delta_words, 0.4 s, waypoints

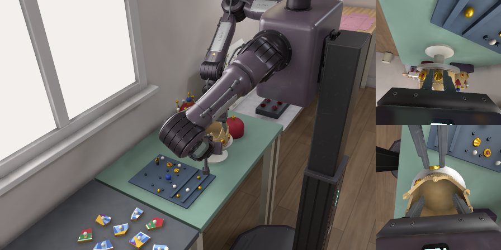R 66 846 1254, 1 100 1, -98 1 21, 70. L 50 857 1168, 17 59 79, -98 0 21, 22. Base. Camera 966, -3 54 84, 100 5 0

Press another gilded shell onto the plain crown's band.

R right 0 L left 1 away 2 tipaway 0 close 2 B500500500
